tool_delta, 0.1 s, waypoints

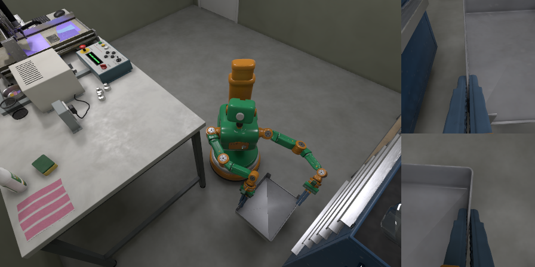R 160 1359 453, -30 85 -43, -72 10 69, 4. L 505 1340 450, -60 54 -59, -72 -4 70, 3. Camera 1663, -5 80 60, 100 7 0

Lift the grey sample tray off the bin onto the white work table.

R501498501505500500496 L498497500502499500498
